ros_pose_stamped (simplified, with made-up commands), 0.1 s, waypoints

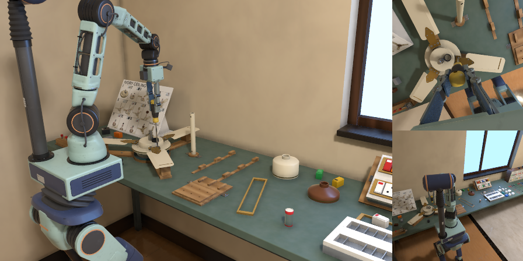R 429 84 260, 3 1 -100, -16 -99 -1, 31. Base. Camera -651 -1167 689, 69 65 -31, 67 -74 -3
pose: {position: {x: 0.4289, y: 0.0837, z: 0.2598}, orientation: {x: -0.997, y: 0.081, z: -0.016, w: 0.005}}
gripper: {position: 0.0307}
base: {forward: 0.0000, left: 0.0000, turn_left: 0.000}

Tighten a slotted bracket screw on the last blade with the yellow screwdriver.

pose: {position: {x: 0.4290, y: 0.0840, z: 0.2601}, orientation: {x: -0.998, y: -0.054, z: -0.014, w: 0.005}}
gripper: {position: 0.0218}
